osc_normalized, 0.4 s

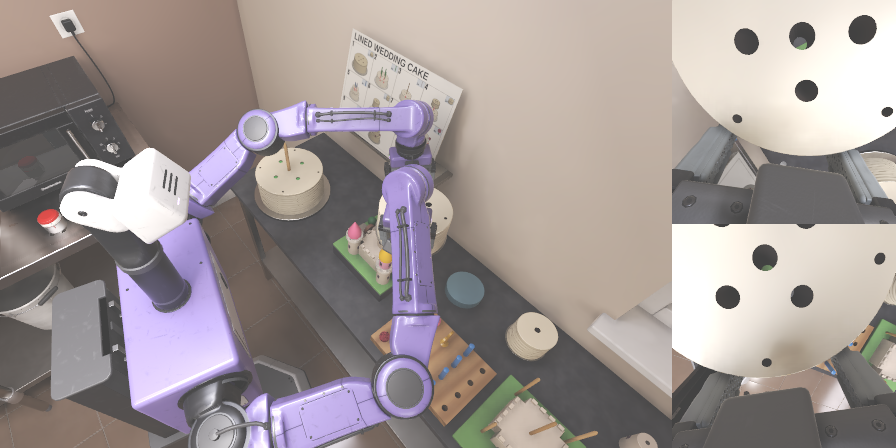R 547 -25 369, 17 3 -99, 74 -66 11, 90. L 639 119 371, 7 -9 -99, -91 41 -10, 90. Base. Camera 203 -404 1073, 24 56 -79, 91 -42 -2

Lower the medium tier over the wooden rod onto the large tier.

[0.000, 0.000, 0.000, 0.000, 0.000, 0.000, -0.90, 0.000, 0.000, 0.000, 0.000, 0.000, 0.000, -0.89, -0.106, -0.001, 0.044]
